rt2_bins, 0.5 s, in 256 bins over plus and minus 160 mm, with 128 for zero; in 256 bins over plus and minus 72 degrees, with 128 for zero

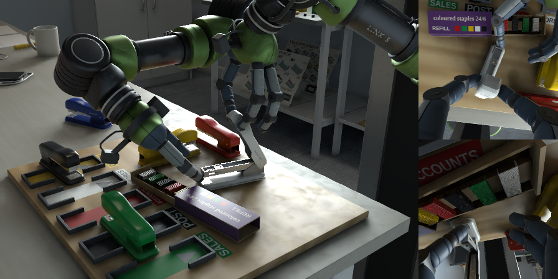R 467 -93 791, -64 7 -76, -18 -98 6, 55, tips 0 -36 146, 12 35 146, -12 35 146. L 395 -40 878, 20 2 -98, 5 -100 -1, 31, tips 0 19 144, 12 -17 150, -12 -41 147. Camera 872 525 1160, -54 -74 -40, -80 59 -1

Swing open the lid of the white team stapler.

0 128 128 128 128 128 128 130 128 128 128 128 128 128 128 128 128 79 141 125 125 113 128 223 128 128 128 128 128 128 128 128 128
